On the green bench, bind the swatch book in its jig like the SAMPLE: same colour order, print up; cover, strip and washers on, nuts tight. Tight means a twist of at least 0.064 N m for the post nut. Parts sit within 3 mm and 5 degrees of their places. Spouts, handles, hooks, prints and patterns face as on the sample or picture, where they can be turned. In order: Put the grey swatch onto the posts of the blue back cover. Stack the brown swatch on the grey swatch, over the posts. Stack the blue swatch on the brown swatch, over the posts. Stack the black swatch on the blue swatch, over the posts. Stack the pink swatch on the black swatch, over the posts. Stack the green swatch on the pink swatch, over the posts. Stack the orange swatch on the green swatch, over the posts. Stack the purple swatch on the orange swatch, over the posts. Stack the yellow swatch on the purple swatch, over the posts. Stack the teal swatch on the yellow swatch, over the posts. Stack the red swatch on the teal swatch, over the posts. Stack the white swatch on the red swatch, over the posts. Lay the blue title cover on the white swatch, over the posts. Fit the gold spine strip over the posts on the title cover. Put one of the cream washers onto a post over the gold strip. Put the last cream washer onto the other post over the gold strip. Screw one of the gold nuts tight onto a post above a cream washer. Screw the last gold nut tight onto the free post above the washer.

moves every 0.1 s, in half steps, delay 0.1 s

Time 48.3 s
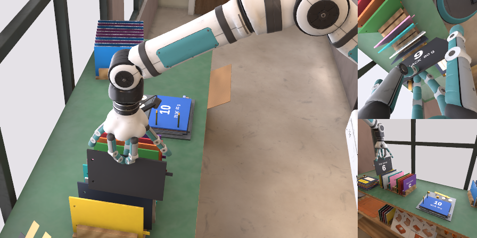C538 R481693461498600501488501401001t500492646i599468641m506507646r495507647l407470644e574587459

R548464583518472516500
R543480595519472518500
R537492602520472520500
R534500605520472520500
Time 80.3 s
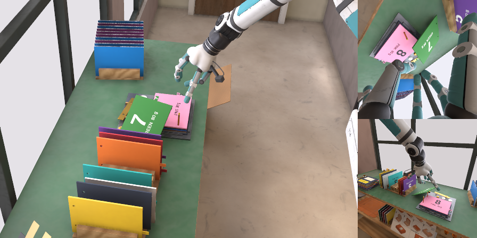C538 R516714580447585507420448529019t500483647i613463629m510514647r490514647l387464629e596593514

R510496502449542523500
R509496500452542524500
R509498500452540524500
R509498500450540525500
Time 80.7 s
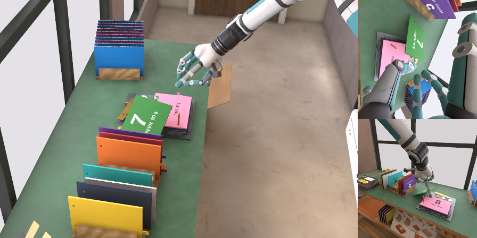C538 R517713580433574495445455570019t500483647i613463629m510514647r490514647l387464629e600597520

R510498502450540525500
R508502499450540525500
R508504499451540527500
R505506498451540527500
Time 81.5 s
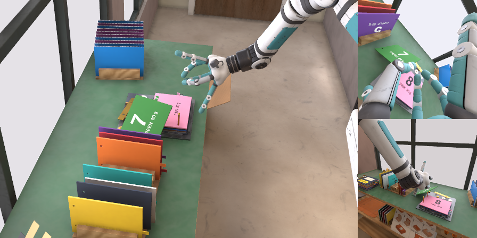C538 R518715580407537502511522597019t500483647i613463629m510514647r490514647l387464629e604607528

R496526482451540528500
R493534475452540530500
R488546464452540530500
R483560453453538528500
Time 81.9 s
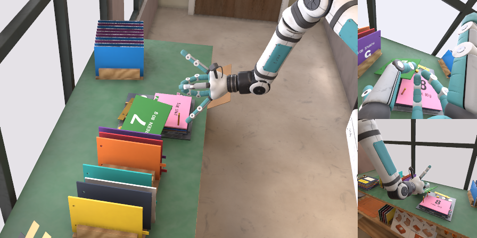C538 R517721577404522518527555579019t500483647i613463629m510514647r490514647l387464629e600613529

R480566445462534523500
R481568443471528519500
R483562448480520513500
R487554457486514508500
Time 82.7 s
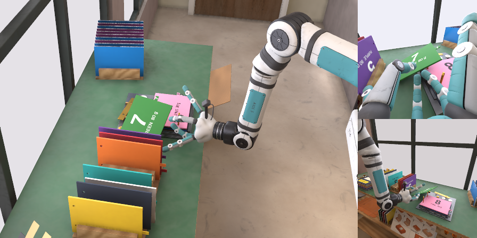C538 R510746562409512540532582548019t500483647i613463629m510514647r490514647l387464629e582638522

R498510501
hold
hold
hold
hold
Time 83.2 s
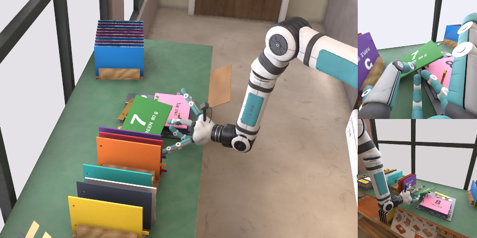C538 R509748562409512540532582548019t500483647i613463629m510514647r490514647l387464629e581641521

R501498497
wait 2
R495506498498500501500
R489514500496502502500
R486518502
R485518505
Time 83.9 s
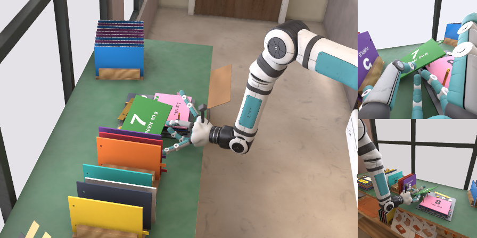C538 R507751562409512540532583547019t500483647i613463629m510514647r490514647l387464629e580643521

R484514503
R481508502
R483504501
R484502503
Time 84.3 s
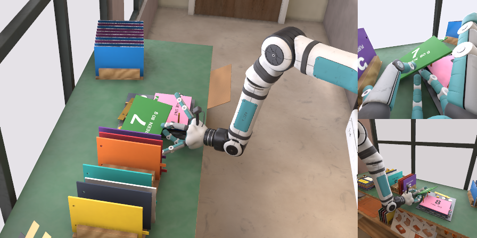C538 R503754563409512540532583547019t500483647i613463629m510514647r490514647l387464629e579648519

R486498504
R490498502
R496498502
hold
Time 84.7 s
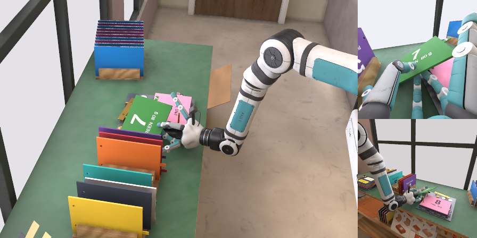C538 R500754564409512540532583547019t500483647i613463629m510514647r490514647l387464629e578649518

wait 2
Rt500504500m498497500r502497500
Rt500506500m497496500r503496500
Rt500506500m497496500r503496500
Rt500506500m497495500r503496500
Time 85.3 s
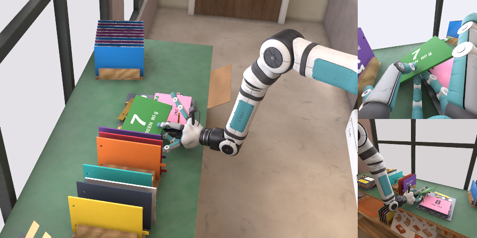C538 R500754564409512540532583546014t500486647i613463629m509512647r491512647l387464629e578649518

Rt500506500m497495500r503496500
Rt500506499m496495499r503495499
Rt500505497m496496497r503496497
Rt500514490i497501502m492489491r508490492l503501503
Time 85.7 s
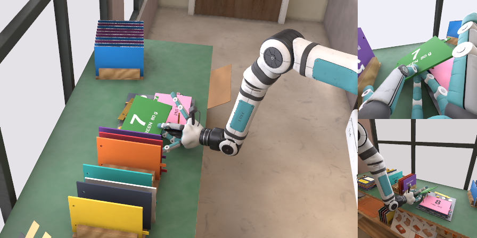C538 R500754564409512540532583546005t500491648i613463629m507509648r493509648l387464629e578649518

Rt500522483i494502505m487483485r513484486l506502505
Rt500524482i492503507m486482484r514482485l506502505
Ri494502505l506502505
Ri497501503m487482485l506502505
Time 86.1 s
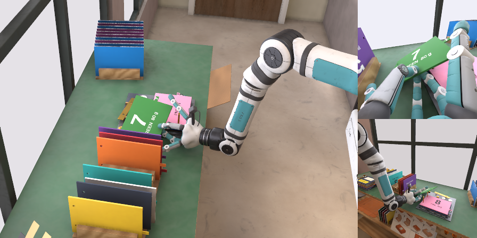C538 R500754564409512540532583547002t500493646i603466637m506508647r494508646l393465634e578649518

Ri498501501l506502505
Ri498501501l506502504
R502496499i497501502
R502492499i495502503
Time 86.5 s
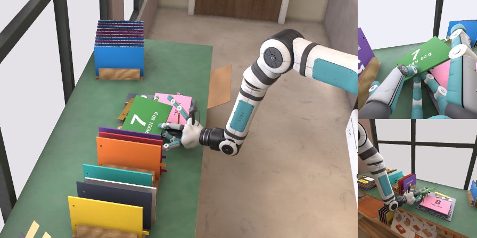C538 R500754564409512540532583546002t500493646i600468640m506508647r494508646l400468640e578649518

R501488497498500501500i495502503l504501503
R501482497496500502500t500522484l506502503
R500478496493500503500i496501502l504501502
R500476496490500507500l500500499
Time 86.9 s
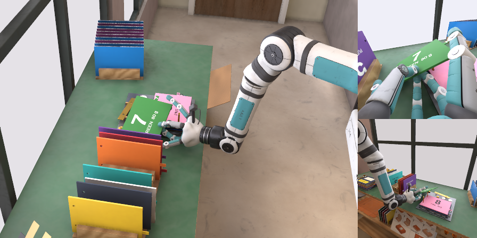C538 R500752563409513540531584545002t500493646i595469643m506508647r494508646l406469643e578647518

R498472496488500508500i497501501r513483486l502501501
R498466496485500507500t500523483i497501501l504501502
R498460496482500508500
R499456498481500511500i498501501r513484486l503501501
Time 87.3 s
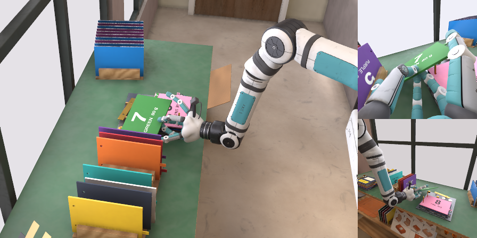C538 R499746563409513539527589535002t500492646i591471644m506507646r494507646l408470644e578641518

R501452502479500512500
R501448506476500511500
R506446519481498511500
R516446535487494510500
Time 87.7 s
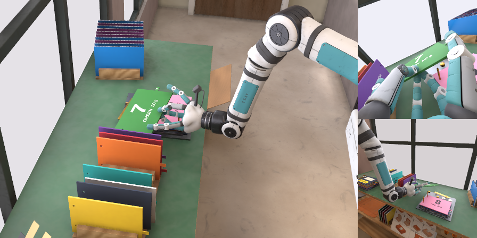C538 R499735564408512537520596520002t500492646i589471645m506507646r494507646l410471645e579632519

R526454548491490509500
R535468559493486510500
R539486563495486509500
R543500562494486507500
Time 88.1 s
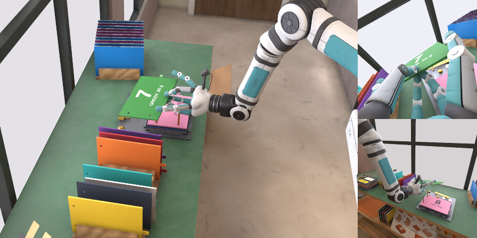C538 R505727575404508528512598514002t500492646i589471645m506507646r495507646l410471645e587628525

R542508560493484508500
R543514557493486508500
R542516554494486507500
R537514549496488506500
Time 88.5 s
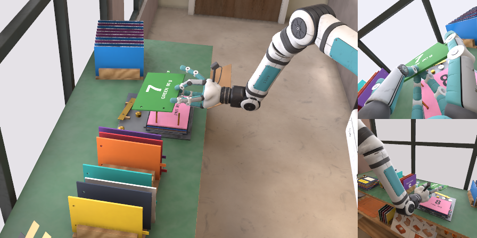C538 R515730589401504516505599510002t500492646i589471645m506507646r495507646l410471645e600639535

R534516542496490506500
R529516535496490506500
R525516531497492503500
R520516526497494503500r512484487l501500501
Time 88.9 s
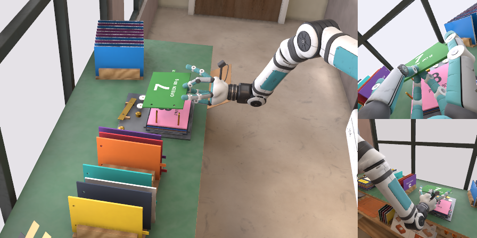C538 R521734597400501509501600507002t500492646i589471645m506507646r495507646l410471645e606648538

R517516519497494503500
R512516512498494501500
R508512507498496501500
R505508502
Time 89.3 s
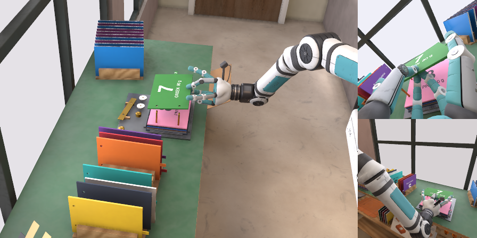C538 R524738601400500504500600505002t500492646i589471645m506507646r494507646l411471645e610658538

R504502498
hold
R501498497
hold
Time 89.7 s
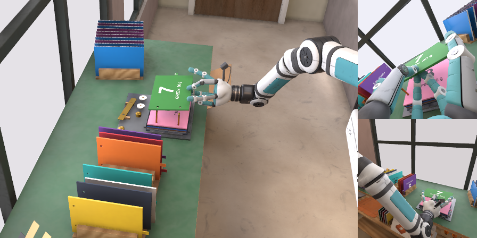C538 R524739601400500504500600505002t500492646i589471645m506507646r494507646l411471646e610661538

hold
R500506500495500504500
R498516501493500508500
R499520498494500505500
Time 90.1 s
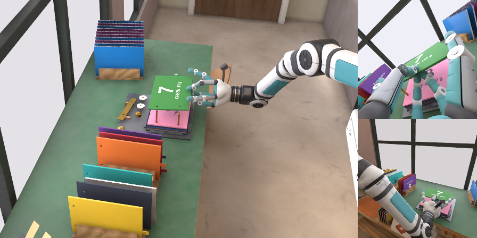C538 R524741602400498504498600503002t500492646i589471645m506507646r494507646l411471646e611663538

R501518497
R501514497
R501512497
R501508497
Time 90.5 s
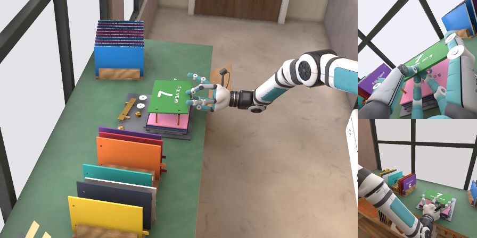C538 R523745602400497504497600501002t500492646i589471645m506507646r494507646l411471646e611671536

R503510497
R501510497
R501516497
R501522497503500501500
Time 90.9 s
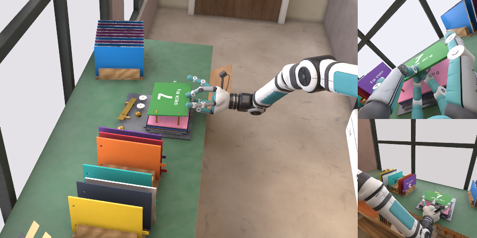C538 R523748602400497504497600501002t500492646i589471645m506507646r494507646l411471646e612675534

R502522499t500524482r511484487
R504514498
R503506497
hold
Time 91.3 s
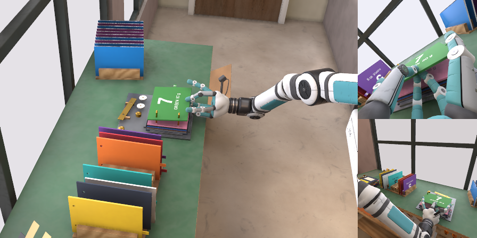C538 R523752602400497504497600502002t500492646i589471645m506507646r494507646l411471646e613683531

R501498497
hold
hold
hold
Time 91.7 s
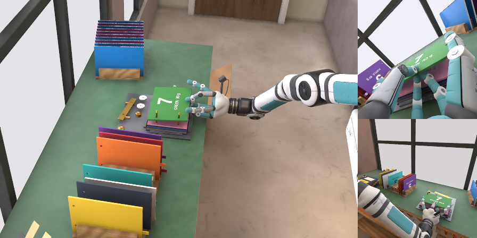C538 R523753602400497504497600502002t500492646i589471645m506507646r494507646l411471646e613684531

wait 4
R503496497t500513492m493491493r506491494
R506496495t500501500m500499500r500499500
R514500496t500499500m500501500r500501500
R522504495m500501500r500501500
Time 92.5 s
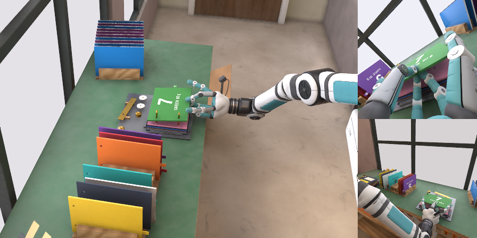C538 R524753601400497504497600502003t500491647i589471645m506508647r494508646l411471646e613683531

R535502484t500500499m500500499r500500499
R537494475504498498500t500499499m500500499r500500499
R517480468516492493500t500496500i502499499m501501499r499502500l498499499
R491468465532484488500t500496500i510497495r499502500l490497495
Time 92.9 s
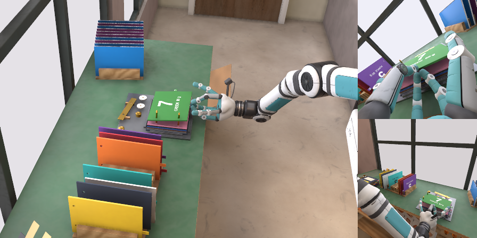C538 R530753599400497504497600503006t500490647i589471645m508509647r493509646l411471646e615677535

R474460461546476486500i513495492l487496492
R470458457553470487500i513495492m500501500l487496492
R469456455555466491500i512496491l489496492
R470458452556464492500i511497492l489496491
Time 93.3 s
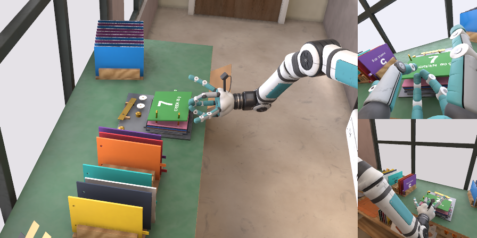C538 R526746590401508489504594534011t500486647i601467638m508511646r492511646l399467639e611661538

R471460450556462497500i508498493l492497493
R471462450555460500500
R468466449552458503500i502499498l497499497
R470470448550458504500
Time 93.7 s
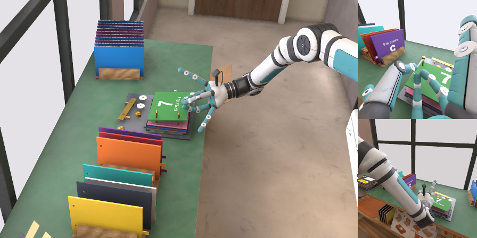C538 R519739579408520468492572569011t500486647i612464630m508511646r492511646l389463631e605650538

R470474448551456506500l499500499
R471474450552456508500
R471476450548454509500
R471476450545454508500
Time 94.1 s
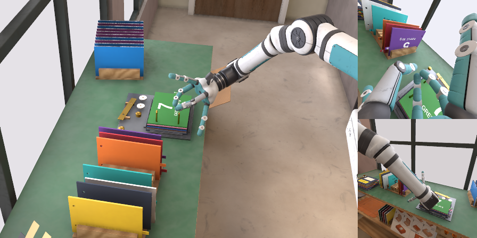C538 R512734568420533450464540584011t500486647i613463629m508511646r492511646l388463629e599643535

R470478452545452508500
R470480452544452511500
R472480451542450512500
R472480451542450510500
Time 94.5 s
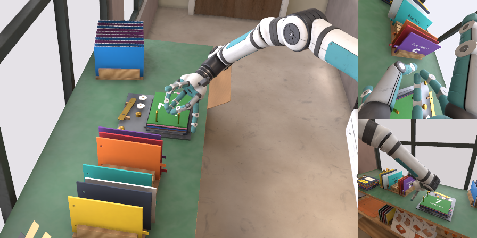C538 R506730557438547438433508574011t500486647i613463629m508511646r492511646l387463629e592638530

R470480452542450510500
R471480454540448511500
R471482454540446511500
R471482454540446511500
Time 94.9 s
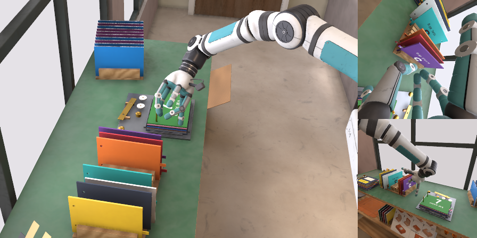C538 R500727547458563435411483541011t500486647i613463629m508511646r492511646l387463629e584633523

R469482455538448511500
R470482457538448511500
R470484457537446510500
R468482457535444510500
